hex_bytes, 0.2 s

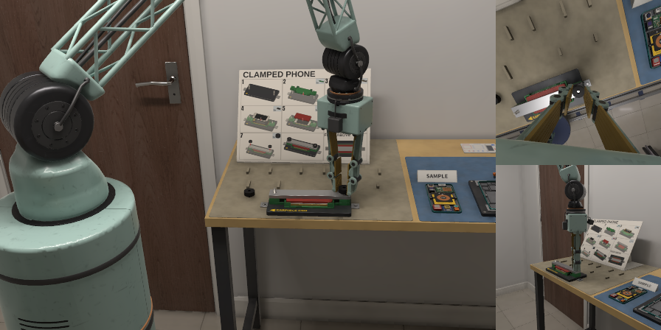R 213 730 1415, 0 100 0, 81 0 -59, 30. Base. Camera 801, -3 42 91, 100 6 0

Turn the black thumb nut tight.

800800800800800962C59800800800
